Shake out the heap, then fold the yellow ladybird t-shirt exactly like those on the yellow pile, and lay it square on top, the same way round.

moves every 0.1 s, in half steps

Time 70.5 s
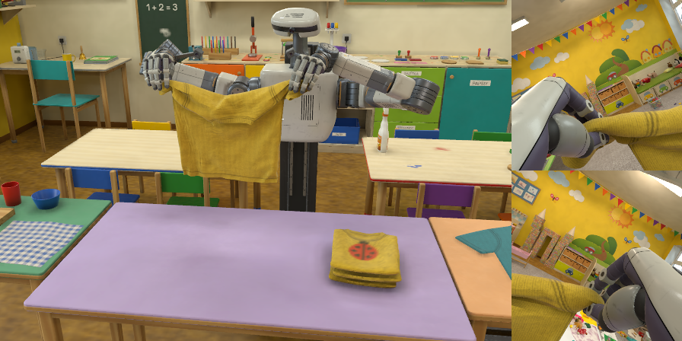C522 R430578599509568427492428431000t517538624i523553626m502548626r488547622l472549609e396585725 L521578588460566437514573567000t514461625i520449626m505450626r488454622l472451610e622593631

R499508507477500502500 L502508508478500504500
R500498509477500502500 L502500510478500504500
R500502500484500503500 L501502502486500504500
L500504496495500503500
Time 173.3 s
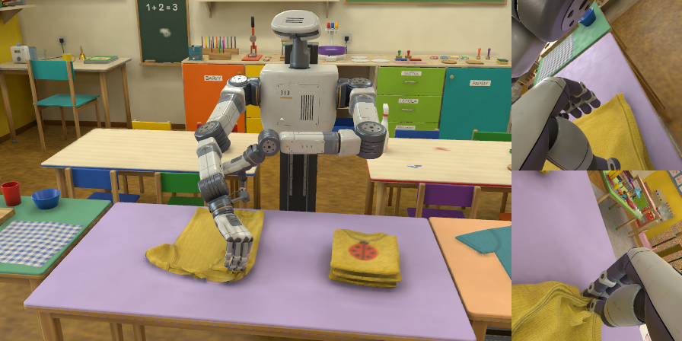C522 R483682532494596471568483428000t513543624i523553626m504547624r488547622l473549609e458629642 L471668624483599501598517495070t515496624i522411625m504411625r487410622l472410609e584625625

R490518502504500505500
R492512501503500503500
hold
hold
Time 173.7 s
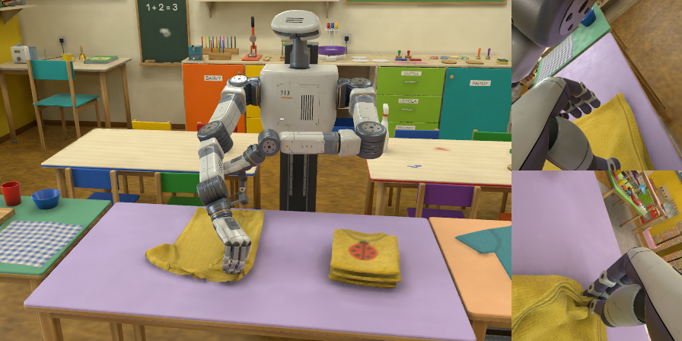C522 R482685533492596473568485428000t513543624i523553626m504547624r488547622l473549609e460629641 L471668624483599501598517495070t515496624i522411625m504411625r487410622l472410609e584625625

R500502500
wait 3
Rr500501500
Rt504517492i497490496m500502499r499507501l498506501
Rt503495499i498507500m500512502r499519502l497518501
Rt503479500i499515499m499522502r499520500l499524500
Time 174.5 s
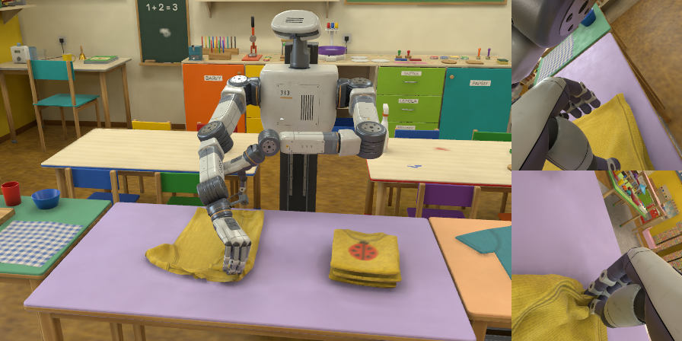C522 R482685533492596473568486428000t512543623i522555627m504551624r487555623l471556610e461629641 L471668624483599501598517495070t515496624i522411625m504411625r487410622l472410609e584625625

Rt503475501i499519499m499525502r500519499
Rt502475501i499517498m501517499r501511499
Rt501483500i499509499m501507499r501507500l502505499
Rt501489500i500503500m501501500
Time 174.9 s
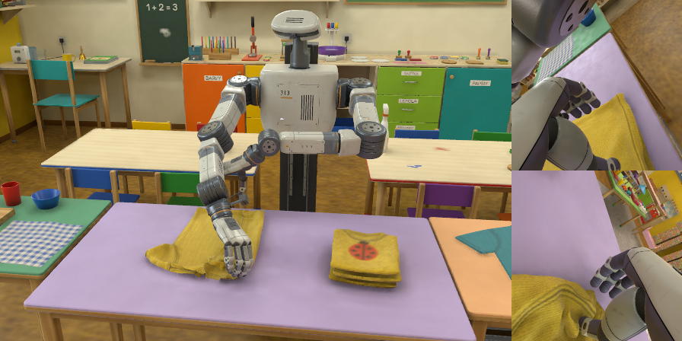C522 R482685533492596473568485428043t516516624i521575625m504575625r487574622l472575610e461629641 L471668624483599501598517495070t515496624i522411625m504411625r487410622l472410609e584625625

Ri500500501r500501500
Rt500497500m500499500
Rt500499500i500499500
Rt500501500
Rt500503500
Rt500504501
R499496498t500501501i500503500m500502500r500503500l500503500
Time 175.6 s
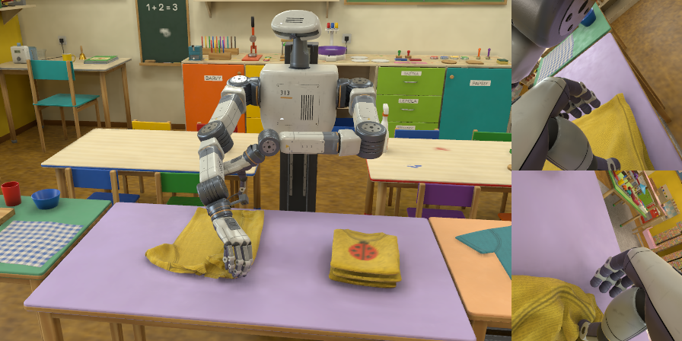C522 R482685533492596473568486428044t515515624i521574625m504575625r487575622l473577609e461629641 L471668624483599501598517495070t515496624i522411625m504411625r487410622l472410609e584625625

R500484500t500501500
R498468501i500502500m500502500
R493454505t500501500
R490448506t500501500
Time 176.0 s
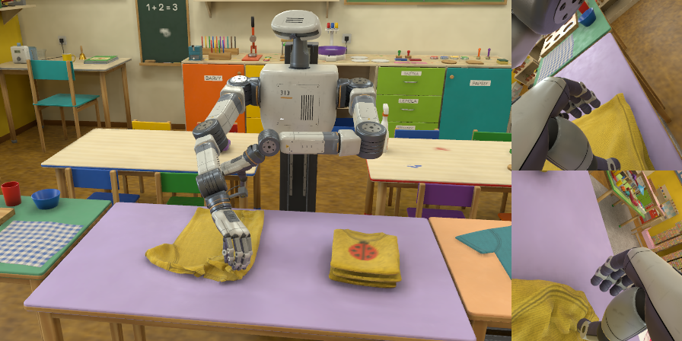C522 R481679533492596473568486428046t515516624i521577625m504577625r487578622l473580609e456627642 L471668624483599501598517495070t515496624i522411625m504411625r487410622l472410609e584625625

R484452509
R479460511502498499500
R470464512503496501500e466480508
R465466515503494501500e466480508
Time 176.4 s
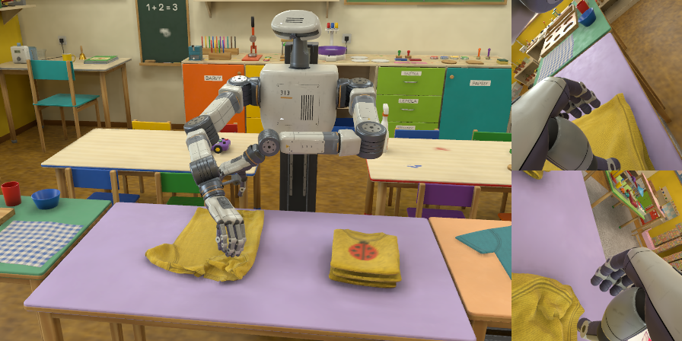C522 R477671535492596474569486429045t515516624i521577625m504577625r487578622l473580609e449624643 L471668624483599501598517495070t515496624i522411625m504411625r487410622l472410609e584625625

R457468516503494501500e465482510
R449472519503492501500
R441474520503490501500
R435476521503488503500
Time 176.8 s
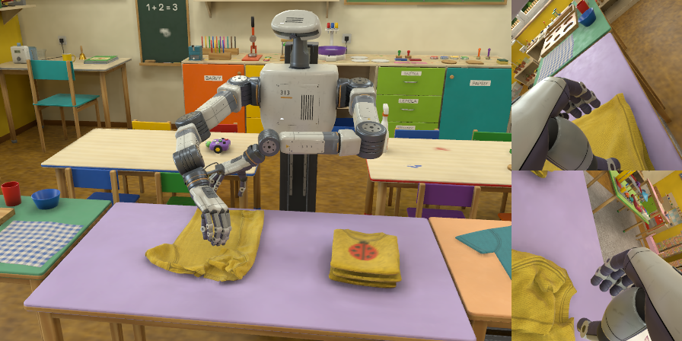C522 R466664539493597475574488433045t515516624i521577625m504577625r487578622l473580609e442621646 L471668624483599501598517495070t515496624i522411625m504411625r487410622l472410609e584625625

R428480524503488503500
R424484525505486502500
R418488528506486504500
R426492525506488504500
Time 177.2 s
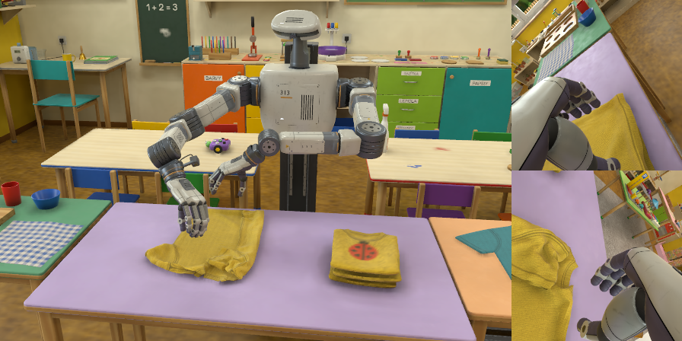C522 R450661545492597477580492440045t515516624i521577625m504577625r487578622l473580609e437619648 L471668624483599501598517495070t515496624i522411625m504411625r487410622l472410609e584625625

R443498520503490503500
R464500513
R483500505
hold
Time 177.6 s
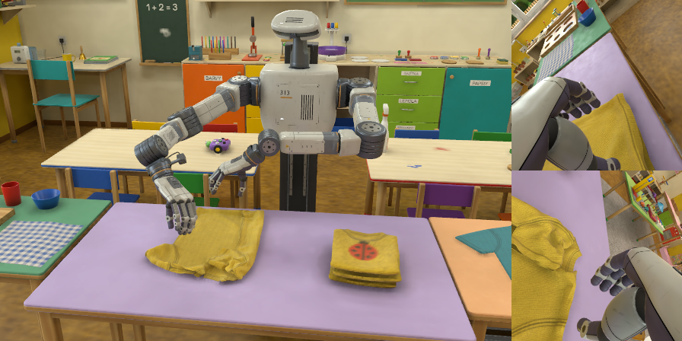C522 R443661547492597478582494443045t515516624i521577625m504577625r487578622l473580609e435618649 L471668624483599501598517495070t515496624i522411625m504411625r487410622l472410609e584625625

hold
hold
R510502502505502502500t500495500i500505500m500505500r500505500l500505500
R520506507510506504500t500493500i500507500m500508500r500507500l500507500
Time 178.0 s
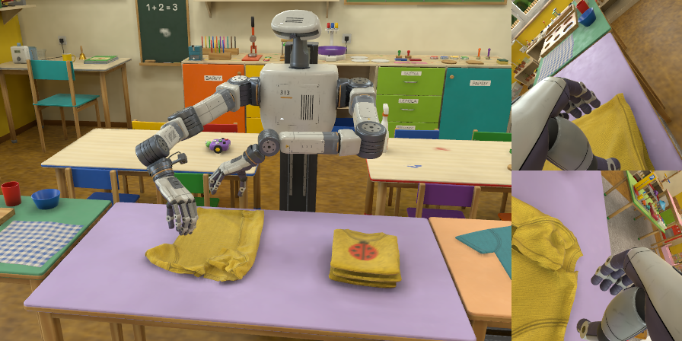C522 R445661547491598480581496442050t515514624i521580625m504580625r487580622l473583609e435618649 L471668624483599501598517495070t515496624i522411625m504411625r487410622l472410609e584625625

R537510511515512505500
R546516516519516505500i500503500m500503500e499494498
R548522517522516506500
R546524516521516504500
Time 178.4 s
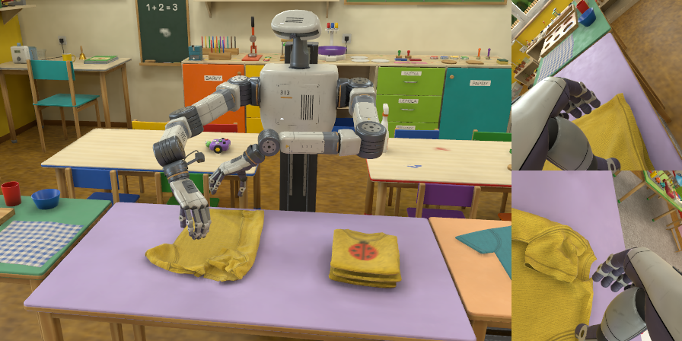C522 R453664551486599495575507434059t515510624i521584625m504584625r487584622l473587609e436617648 L471668624483599501598517495070t515496624i522411625m504411625r487410622l472410609e584625625

R542528513519514503500
R535530511516512502500
R531534511513510501500
R524534510509508501500
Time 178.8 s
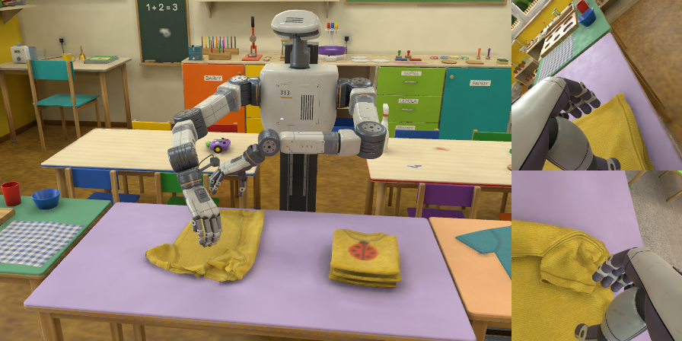C522 R460671554485599507569515429059t515510624i521584625m504584625r487584622l473587609e440618646 L471668624483599501598517495070t515496624i522411625m504411625r487410622l472410609e584625625

R520536507504506500500
R515536505503502501500
R511542506
R508544503500500500500
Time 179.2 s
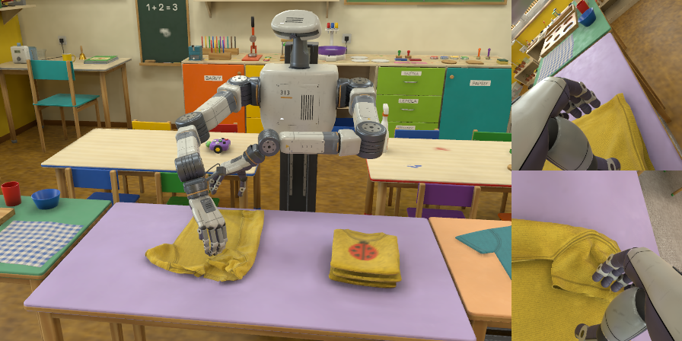C522 R463679555485598509568517428059t515510624i521584625m504584625r487584622l473587609e441622646 L471668624483599501598517495070t515496624i522411625m504411625r487410622l472410609e584625625

R505538502
R503526501
R500512500
R500506500
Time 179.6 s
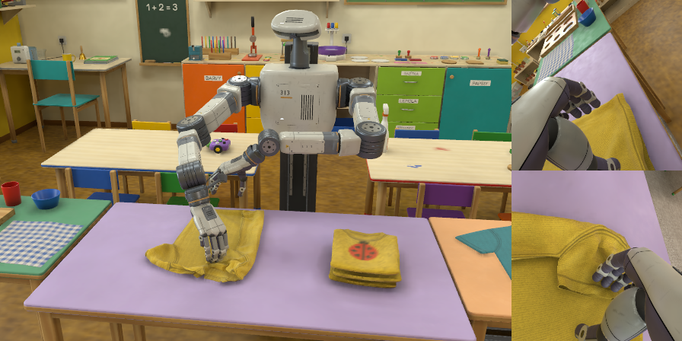C522 R463683555485598509568517428059t515510624i521584625m504584625r487584622l473587609e442625647 L471668624483599501598517495070t515496624i522411625m504411625r487410622l472410609e584625625

hold
hold
hold
R497500503
R492500508
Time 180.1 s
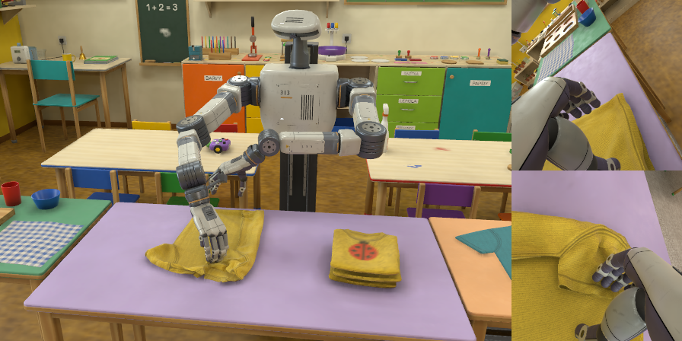C522 R463684555485598509568517428059t515510624i521584625m504584625r487584622l473587609e442625647 L471668624483599501598517495070t515496624i522411625m504411625r487410622l472410609e584625625

R488500512
R484500513
R482500514
R484500513
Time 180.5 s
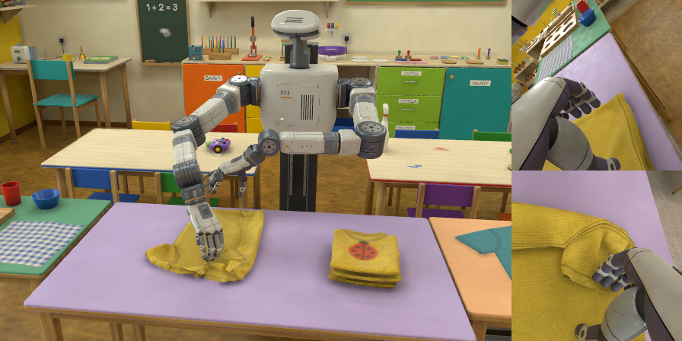C522 R460684558485598509568517428059t515510624i521584625m504584625r487584622l473587609e437626649 L471668624483599501598517495070t515496624i522411625m504411625r487410622l472410609e584625625

R484498513
R484500513
R486500512
R490500508
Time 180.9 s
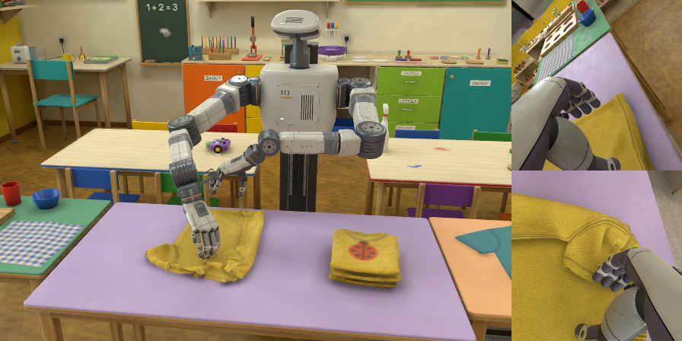C522 R457684561485598508568517428059t515510624i521584625m504584625r487584622l473587609e433626652 L471668624483599501598517495070t515496624i522411625m504411625r487410622l472410609e584625625

R493500505
hold
hold
hold
R495500504t500506500i500495500m500495500r500495500l500495500 L497500499t500487500i499513500m500512500r500512500l500511500
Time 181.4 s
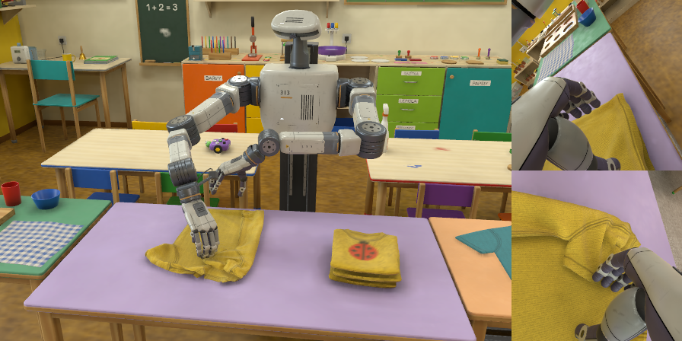C522 R457684561485598509568517428059t515510624i521584625m504584625r487584622l473586609e432626652 L471668624483599501598517495069t515495624i521411625m504411625r487410622l472411609e584625625

R489498509 L494500500
R480494510t500506500i500495500m500495500r500495500l500495500 L487500501t500488500i500512500m500512500r500512500l500510499
R478484509498498501500t500504500i500495500m500495500r500495500l500495500e479488511 L480500500t500491500m500505500r500505500
R483464505494494502500t500504500i500495500m500495500r500495500e477480512 L475502497501500497500t500498500i500505500m500505500r500505500l500504500
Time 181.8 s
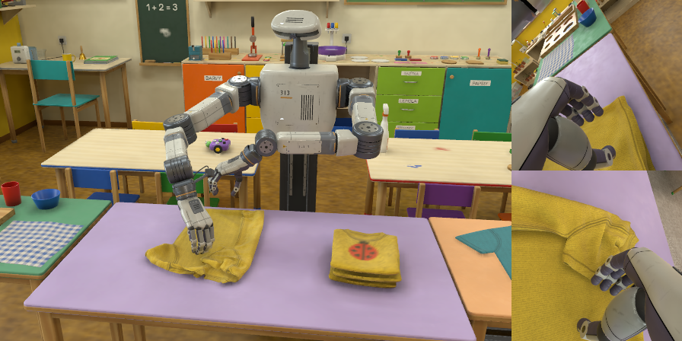C522 R453681563484598507568516429045t515517624i521577625m504577625r487577622l473579609e429626654 L468668623483599501598517495039t515480624i521426625m504425625r487424622l473423609e582625625

R484450504492492501500t500501500i500499500m500499500r500494500l500495500e473474513 L471502499500500496500t500498500m500504500r500504500
R484454504492490501500t500511498i500494499m500497499r500495500l500495500e476482516 L470504500500500494500t500499500i500501500m500501500
R478470505490490502500t500503500i500497500m500499500r500495500l500495500 L468506501500500494500t500489498i500505499m500502499r500502500
R475484502491490499500t500509498i500494499m500496499r500502500l500502500 L465506499500500494500t500497500i500502500m500501500
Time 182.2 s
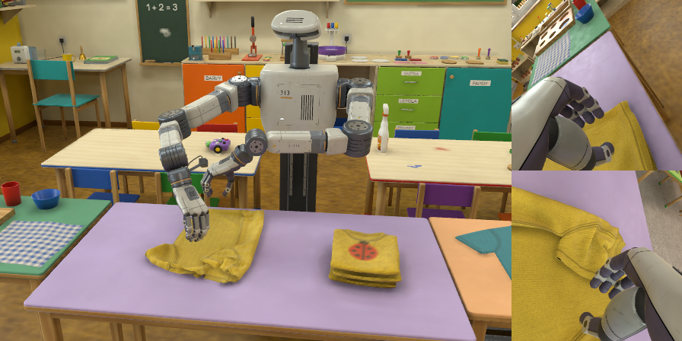C522 R449673563483599500573512433035t515523624i521572625m504574625r487571622l473573609e424622657 L462669623487599501599513495030t515474624i521430625m504428625r488428622l473426609e574624626

R468492502491490499500t499496501i500502500m500500501 L465506499t500491498i500506499m500504499
R464496502491490499500m500501500 L463508500498502494500t500504501i500498501m500500501
R460498504489490500500 L463510500500502494500
R456498503489488500500 L464510502500502494500
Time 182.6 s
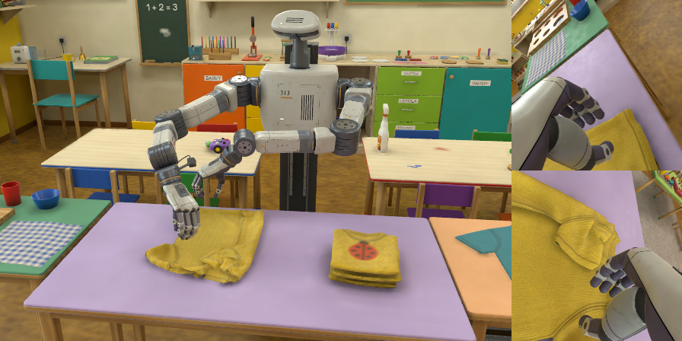C522 R442672564484598492578508437039t515520624i521574625m504574625r487575622l473577609e421623661 L454671623492600501599508494032t515476624i521430626m504429626r488428622l473426609e565624629

R449496502489488500500 L463510500500502494500
R444498502491488499500 L461512501500502494500
R442500501490488498500 L460514502499502492500
R440500501490488498500 L462514503499502492500
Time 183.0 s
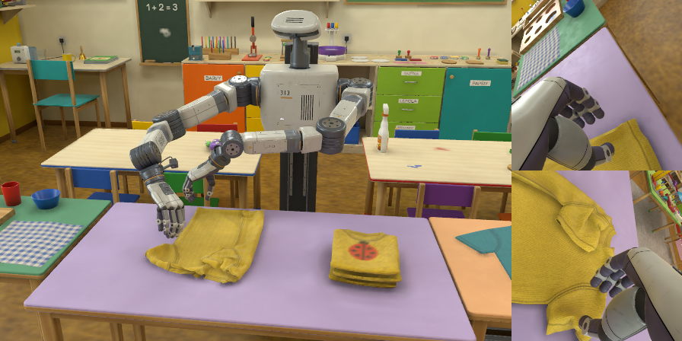C522 R431672564485598483583503444039t515520624i521574625m504575625r487575622l473577609e418624663 L447674624497600501600503493033t515477624i521429626m504429626r488428622l473426609e554624633

R444498500490488498500 L466512501500502494500
R457498501493490499500 L475508502498502496500
R470500500496494500500 L485504500
R485502500
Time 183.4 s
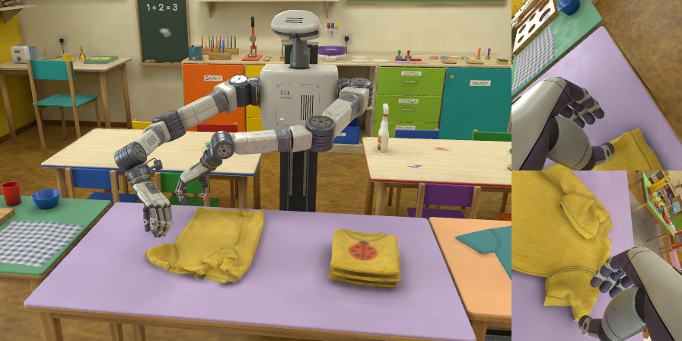C522 R422672563487597478586500449039t515520624i521574625m504575625r487575622l473577609e418624663 L442675624499600500600501491033t515477624i521429626m504429626r488428622l473426609e546624637

R496500500498500501500
hold
R500500500500500500500 L500502500
hold
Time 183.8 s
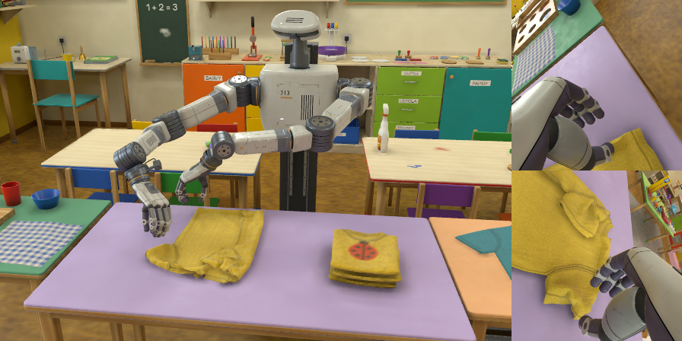C522 R422672563487597478586499449039t515520624i521574625m504575625r487575622l473577609e418625664 L442675624499600500600501491033t515477624i521429626m504429626r488428622l473426609e546624637

hold
R500508500 L500506500
R497518499 L501512502
R497528499 L502522504
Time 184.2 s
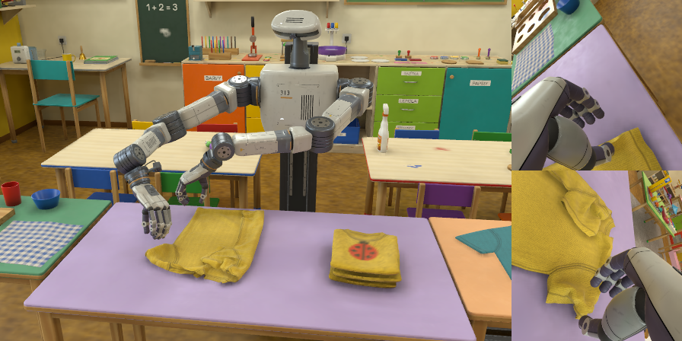C522 R422674563487597478586499449039t515520624i521574625m504575625r487575622l473577609e419625663 L442677624499600500600501491033t515477624i521429626m504429626r488428622l473426609e546624637

R497532497 L502526504e500504500
R497536497 L503528503e500508500
R497536497 L503528503
R497536499 L502528506
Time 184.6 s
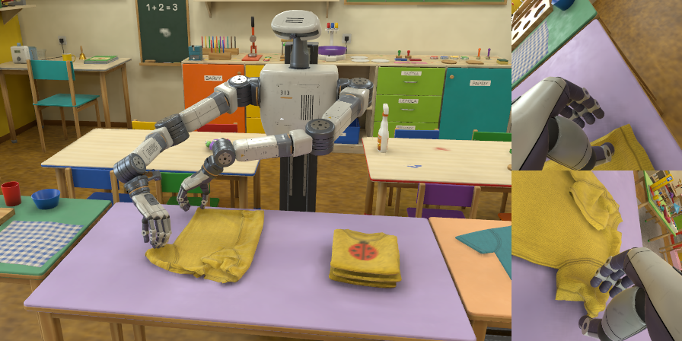C522 R421681563487597478586499449039t515520624i521574625m504575625r487575622l473577609e421628662 L443683625499600500600501491033t515477624i521429626m504429626r488428622l473426609e547627637

R497534499 L502526504
R499530498 L502524504
R499524498 L503520501e500500500
R499514498 L501510502
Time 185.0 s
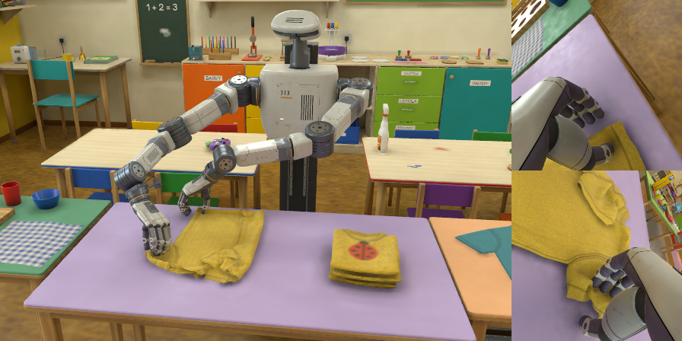C522 R421687562488597478586499449039t515520624i521574625m504575625r487575622l473577609e423630661 L443687625499600500600501491033t515477624i521429626m504429626r488428622l473426609e547629638

R498506501 L500502500
Ri500501501
hold
hold
R501506497t501505500i500495500m500496500r500494500l500495500 L502500499t500495500i500506500m500506500r500505500l500505500
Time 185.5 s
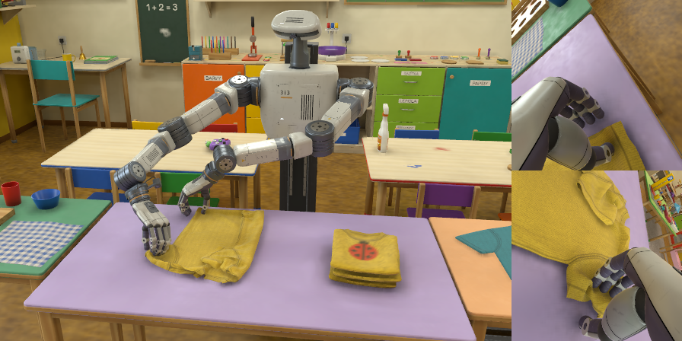C522 R421686562488597477586499449039t514520624i521574625m504575625r487575622l473577609e423630661 L443687626499600500600501491033t515477624i521429626m504429626r488428622l473426609e547628638

R503506497 L504502498
R505506496t500505500i500495500m500496500r500494500l500495500 L506502498t500495500i500507500m500506500r500505500l500505500
R503506497t500504500i500495500m500496500r500494500l500495500 L506502498t500496500i500507500m500506500r500505500l500505500
R503506497t500504500i500495500m500496500r500494500l500495500 L504500500t499496500i500507500m500506500r500505500l500505500
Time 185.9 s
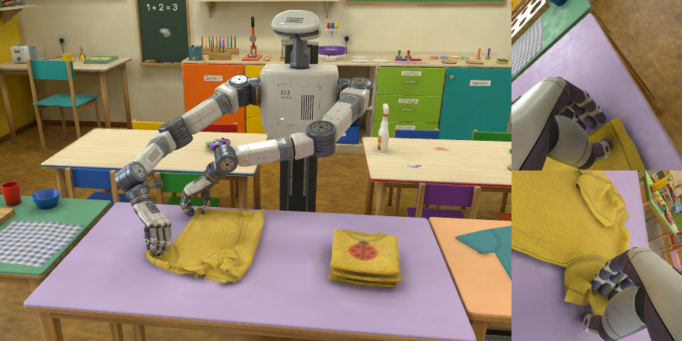C522 R422686562488597477586499449028t515525624i521568625m504570625r487567622l472570609e424630660 L444687625499600500600501492020t516472624i521437626m504436626r488435622l472432609e548628637

R503506497t500504500i500495500m500496500r500494500l500495500 L504500500t499496500i500507499m500506499r500505500l500505500
R504506498t500504500i501495500m500496500r500494500l500495500 L504500498t500496500i500507499m500506499r500505500l500505500
R504506498t500504500i501495500m500496500r500494500l500495500 L506502498t500495500i500506500m500505500r500505500l500505500
R504506498t500504500i500495500m500496500r500494500l500495500 L506502498t500495500i500505500m500505500r500505500l500505500
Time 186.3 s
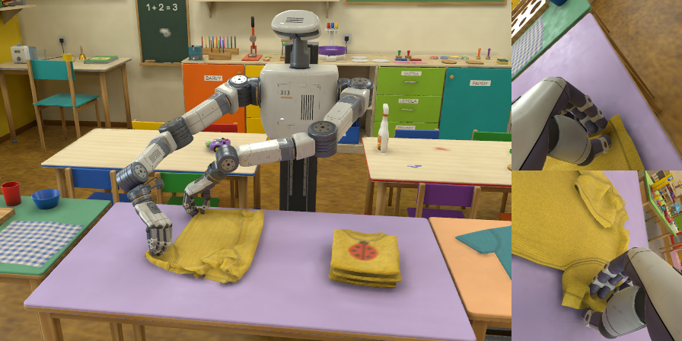C522 R423686561488597477586499449017t515530624i521562625m504564625r487559622l472564609e425630660 L445687625499600500600501491007t515467624i521446626m504444625r488441622l472439609e549628637

R504506498t500505500i500495500m500496500r500494500l500495500 L506500498t500495500i500505500m500505500r500505500l500505500
R503506497t500505500i500495500m500496500r500494499l500495500 L504500498t500495500i500506499m500505500r500505500l500505500
R503506497t500505500i500495500m500496500r500494499l500495500 L504500498t500494500m500505500r500506500l500505500
R504506498t500505500i500495500m500496500r500494500l500495500 L506502500t500493500m500505500r500506500l500505500
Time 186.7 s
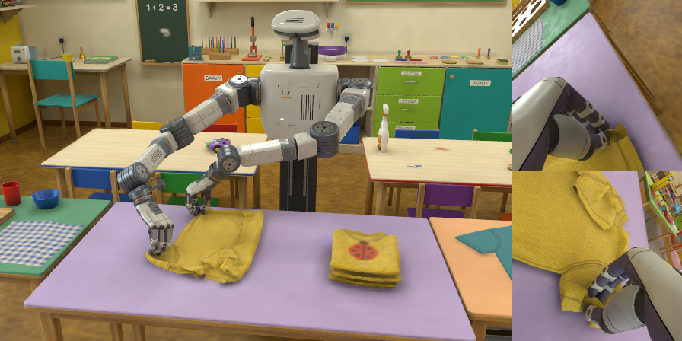C522 R424686560488597477586499449006t515536625i521556625m504559625r487551621l472557609e425630659 L446687625499600500600501491000t515464625i521450626m504449626r487448622l472445609e550628636

R504506498t500505500i500495500m500496500l500494500 Li500502499m500502499r500506500l501506500
Rt500506499i500494499m500495500r500497500l500494500 L504502498t502484495i499509497m500504498
Rt500508499i500494499m500495500l501495500 Lt503473489i498515494m501508496
Rt500504499i500498500m500495500 Lt505465483i497519491m501510495
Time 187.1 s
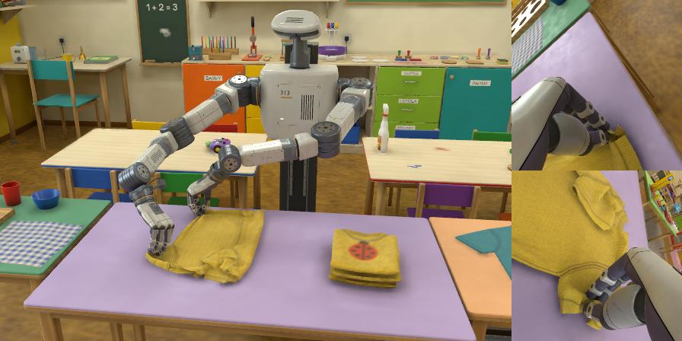C522 R425686560487597477586499449002t515537626i521552626m504555626r487547622l472550610e426630659 L447687625499600500600501491000t514461626i522450625m504451626r487453622l473451609e551628635

Rm500494500
Rm500494499 Lt505468484
Rt500510497i500494498m500497498
Rt501522493i499488496m501496497 Li497516492
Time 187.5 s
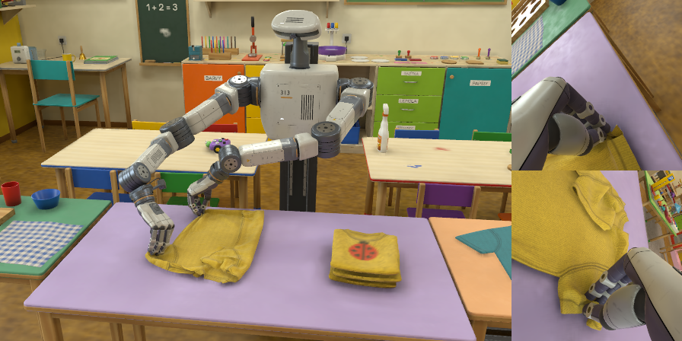C522 R425686560487597477586499449001t515536626i521552626m504551626r487547622l473549609e426630659 L447687625499600500600501491000t513456624i522453625m503450627r487453622l473451609e551628635

Rt503532487i498483493m501493496 Lm502511494
Rt504536483i498481491m501491495 Lt506475487
hold
hold
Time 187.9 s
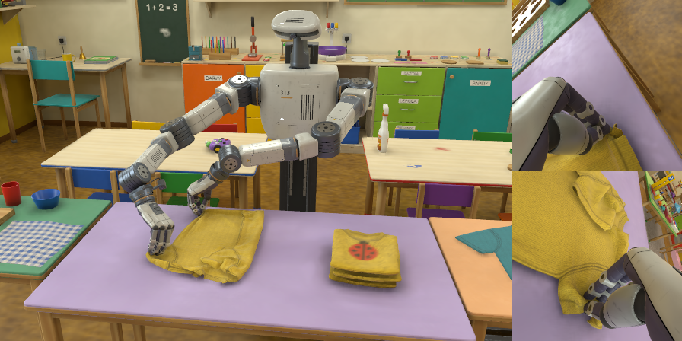C522 R425686560487597477586499449000t515538625i521551626m504551625r487547622l473549609e426630659 L447687625499600500600501491000t512452622i522454624m506449627r487453622l473451609e551628635

Rt504534484
Ri498480491
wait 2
R500502500 L498500501
R500496500 L500498500
R502488499e494488500 L500496500
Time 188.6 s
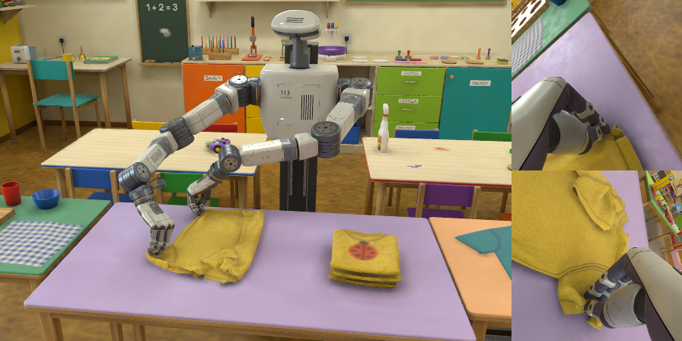C522 R425686560487597478586499449000t515539625i522552626m504551625r487547622l473549609e426630659 L447687625499600500600501491000t513452622i522454624m506448627r487453622l473451609e551628635

R504480498 L502492499
R508472499501498502500 L504488498501500502500
R511470500502498504500 L506486498502500504500
R514466498502498504500 L508484499500500504500
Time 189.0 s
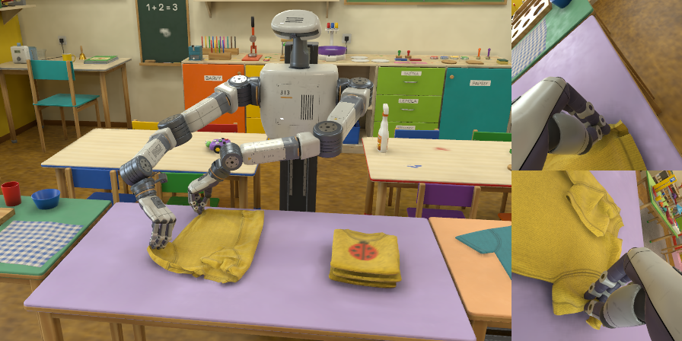C522 R426681560486597478586501450000t515539625i522552626m504551625r487547622l473549609e424627659 L448685625498600501600502492000t513452622i522454624m506448627r487453622l473451609e553627634

R516464498503500503500 L509484501500500504500
R523464497504498505500 L513484499500500506500
R526468495505498507500 L514486498501500508500
R533470495505498507500 L516486498502500510500
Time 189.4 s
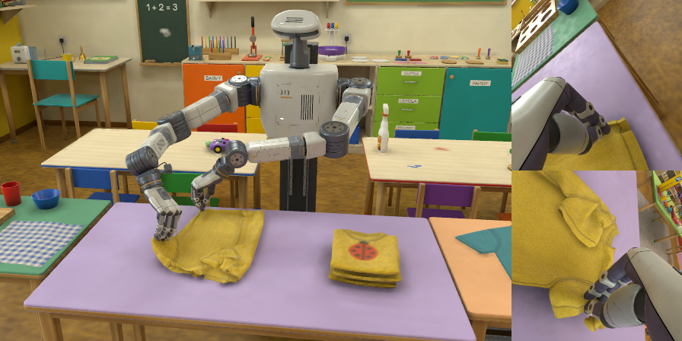C522 R431674559483597481587506451000t515539625i522552626m504551625r487547622l473549609e424624658 L451681625493600501599507491000t513452622i522454624m506448627r487453622l473451609e558627632

R534472494506498508500 L516488498502500510500
R537474495504496509500 L518490497500500511500t503505502i499496501m498501498r500496500l500496500
R539478495504496509500 L519490499500500511500
R539482495506496508500 L521490498500500511500t502498499i500500499m499503497
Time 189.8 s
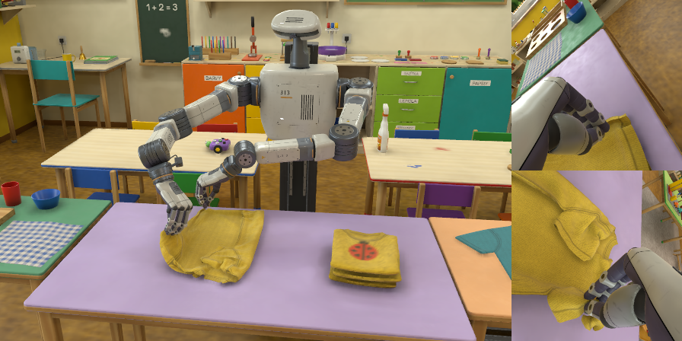C522 R438669558477596483587513453000t515539625i522552626m504551625r487547622l473549609e425621656 L454679624485599501599515492000t512453623i521450625m504447627r487450622l473448609e565629630

R541482494506496508500 L521492498503500512500t503498499i501502500m500503498
R543486495506496510500e518480481 L523494497503500512500t502502500i501500501m500502499e540508492
R543488495506498510500 L523496497501500513500
R543492495506498510500 L523496497501500513500
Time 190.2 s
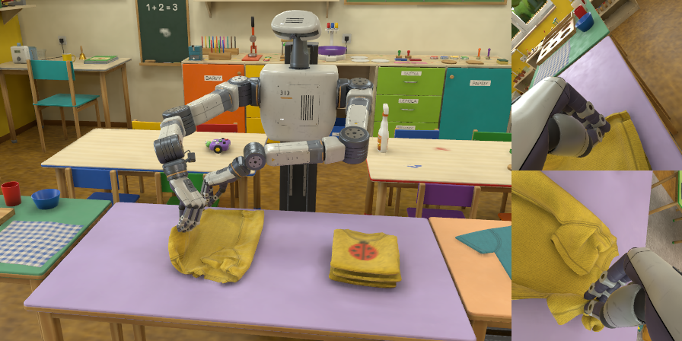C522 R447666557471595487587521456000t515539625i522552626m504551625r487547622l473549609e429617652 L458677624477597502597523492000t512454622i522452625m503447627r487450622l473447609e573630628

R543498493506496510500 L523500497501500513500t502502500i500498500
R545504494506496510500 L523500497501500513500i501498501
R545504494505496511500 L523502497501500513500t501501500
R543504495505496511500 L521502498503500512500
